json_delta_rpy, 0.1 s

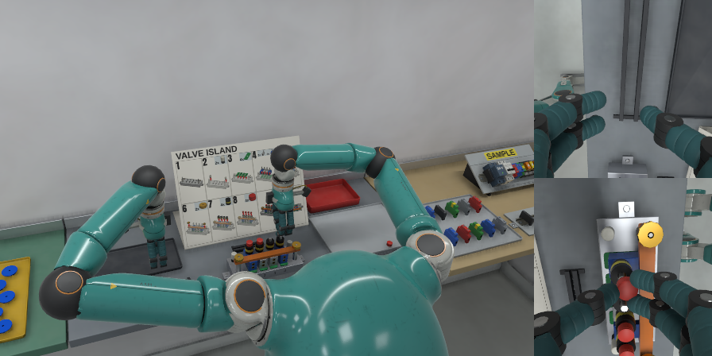R 400 8 130, -5 -3 -100, -100 -2 5, 7, tips 0 -12 145, 12 14 146, -12 11 146. L 362 365 154, 0 0 -100, 100 0 0, 28, tips 0 23 145, 12 -22 147, -12 -23 147. Base. Camera -485 438 982, 76 -32 -57, -35 -94 7

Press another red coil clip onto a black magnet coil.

{"right": {"position": {"x": 0.5, "y": 7.5, "z": -2.1}, "grip": 0.00}, "left": {"grip": 0.23}}
